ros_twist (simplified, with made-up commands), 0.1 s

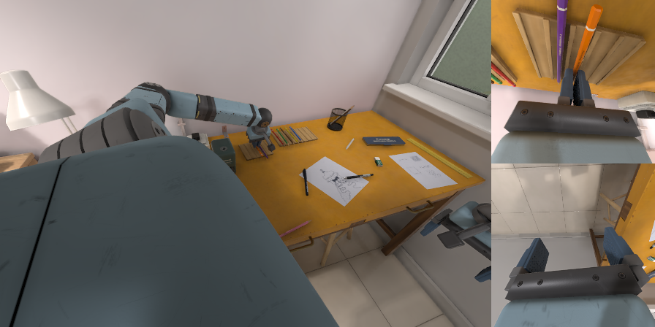R 588 52 182, 0 0 -100, 0 100 0, 94. L 477 741 41, 3 33 -94, -100 10 0, 6. Camera 104 75 601, 32 67 -67, 90 -43 0

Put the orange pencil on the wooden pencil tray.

right_twist: {linear: {x: 0.000, y: 0.000, z: 0.000}, angular: {x: 0.00, y: 0.00, z: 0.00}}
right_gripper: {position: 0.094}
left_twist: {linear: {x: -0.001, y: -0.001, z: -0.033}, angular: {x: 0.00, y: 0.00, z: 0.00}}
left_gripper: {position: 0.000}
